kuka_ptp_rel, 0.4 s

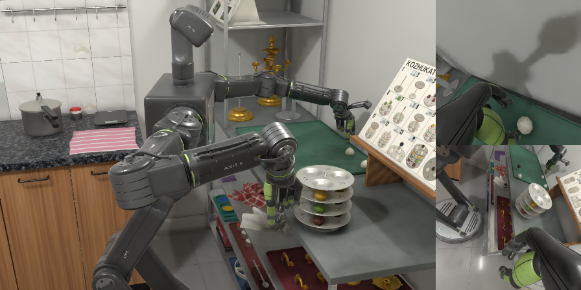R joints 74 100 -61 122 118 -85 -50, 279 -378 223, -7 -22 -97, 26 94 -23, 18, tips 15 31 124, 23 63 126, 6 63 125, -10 40 66, -21 39 60. L joints 79 50 -90 54 50 -67 91, 615 541 77, 12 -1 -99, -30 -95 -3, 48, tips 15 -15 124, 24 -78 125, 7 -79 125, -10 -40 66, -22 -39 60. Torso joints 458. Base. Camera 238 -1361 800, -8 92 -37, 100 8 -1

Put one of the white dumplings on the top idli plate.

R: PTP_REL {A1 -0.01, A2 -0.06, A3 0.01, A4 -0.04, A5 -0.03, A6 -0.02, A7 0.03}
R: GRIP(17.5)
L: PTP_REL {A1 -2.04, A2 -1.94, A3 0.10, A4 -2.26, A5 -0.63, A6 1.68, A7 1.10}
L: GRIP(48.0)
